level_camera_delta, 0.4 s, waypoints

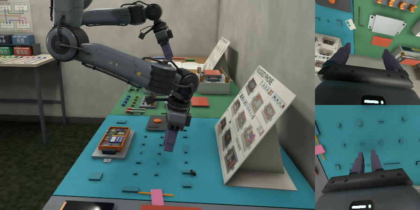R 37 401 821, -20 98 -1, -2 0 100, 23. L 56 201 1327, 34 94 -2, 7 0 100, 94. Base. Camera 458, 0 31 95, 100 -1 0

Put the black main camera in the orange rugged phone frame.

R590508423500496511500 L500500500500500500500 B500500500
